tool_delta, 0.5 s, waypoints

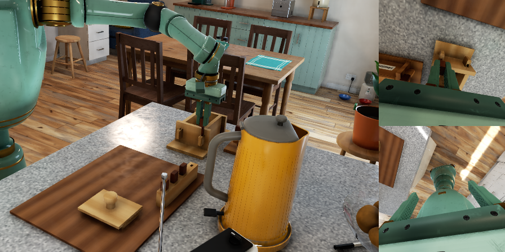R -611 120 817, 0 100 0, -98 0 -22, 110. L 76 452 1013, 1 100 0, -89 1 46, 11. Base. Camera 568, 3 42 91, 100 -8 0

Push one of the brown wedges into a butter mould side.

R500500499500500500500 L500500512499499500489 B500500499
